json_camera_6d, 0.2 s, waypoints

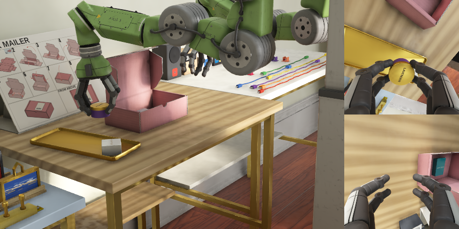R 79 -153 1900, -19 98 3, -62 -10 -78, 49, tips 18 -33 146, 18 32 147, -18 33 146, -18 -33 146. L -201 -17 1522, 12 95 28, 98 -7 -19, 35, tips 19 24 146, 18 -26 146, -18 -28 147, -18 26 146. Base. Camera 1316, -3 -96 -29
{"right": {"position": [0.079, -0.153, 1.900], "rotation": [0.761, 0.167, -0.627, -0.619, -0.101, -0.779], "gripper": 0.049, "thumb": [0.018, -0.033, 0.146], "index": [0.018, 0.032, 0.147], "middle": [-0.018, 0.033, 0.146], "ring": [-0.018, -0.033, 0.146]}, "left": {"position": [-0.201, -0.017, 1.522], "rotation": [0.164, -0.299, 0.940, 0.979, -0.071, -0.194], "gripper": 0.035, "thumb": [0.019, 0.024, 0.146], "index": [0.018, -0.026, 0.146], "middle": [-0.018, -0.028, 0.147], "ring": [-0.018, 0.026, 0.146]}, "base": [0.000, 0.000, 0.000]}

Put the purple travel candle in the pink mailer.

{"right": {"position": [0.079, -0.153, 1.901], "rotation": [0.760, 0.173, -0.627, -0.620, -0.098, -0.779], "gripper": 0.050, "thumb": [0.018, -0.033, 0.147], "index": [0.018, 0.033, 0.147], "middle": [-0.018, 0.034, 0.147], "ring": [-0.018, -0.034, 0.147]}, "left": {"position": [-0.202, -0.022, 1.520], "rotation": [0.164, -0.297, 0.941, 0.978, -0.075, -0.195], "gripper": 0.020, "thumb": [0.019, 0.018, 0.145], "index": [0.018, -0.017, 0.144], "middle": [-0.018, -0.017, 0.144], "ring": [-0.018, 0.016, 0.144]}, "base": [0.000, 0.000, 0.000]}
